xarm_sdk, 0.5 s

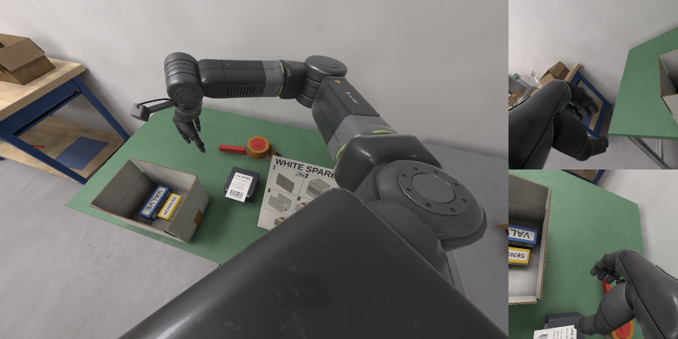R 450 -82 275, -26 -4 -97, 95 17 -26, 68, tips 15 5 125, 21 88 125, 4 88 125, -12 89 122, -27 89 109. L 423 419 334, 32 -11 -94, -88 32 -34, 40, tips 15 -20 125, 21 -74 125, 4 -75 125, -12 -74 121, -27 -77 109. Base. Head -34 57. Camera 50 -37 675, 45 -30 -84, -55 -83 0
right.set_servo_cartesian([449.9, -81.7, 274.9, -165.0, -0.1, 99.9])
right.set_gripper_position(606)
right.move_thumb(14.8, 4.8, 124.5)
right.move_index(20.9, 88.1, 125.3)
right.move_middle(4.3, 88.3, 125.2)
right.move_ring(-12.2, 89.0, 121.8)
right.move_little(-27.1, 89.4, 109.1)
left.set_servo_cartesian([422.5, 418.6, 334.4, -160.2, 0.1, -110.0])
left.set_gripper_position(351)
left.move_thumb(15.1, -19.6, 124.7)
left.move_index(20.9, -73.8, 125.2)
left.move_middle(4.3, -74.7, 125.1)
left.move_ring(-12.4, -74.3, 121.5)
left.move_little(-27.5, -77.1, 109.4)
base.move(0.0, 0.0, 0.0)
head.move(-33.6, 56.8)

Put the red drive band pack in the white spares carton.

right.set_servo_cartesian([412.5, -212.6, 279.5, -165.3, 1.5, 85.7])
right.set_gripper_position(605)
right.move_thumb(14.6, 4.9, 124.5)
right.move_index(20.9, 87.9, 125.3)
right.move_middle(4.4, 88.6, 125.1)
right.move_ring(-12.2, 89.2, 121.8)
right.move_little(-27.4, 91.0, 108.5)
left.set_servo_cartesian([422.3, 418.6, 334.8, -160.2, 0.2, -110.0])
left.move_thumb(15.2, -19.7, 124.7)
left.move_ring(-12.3, -73.6, 121.2)
left.move_little(-27.5, -77.2, 109.4)
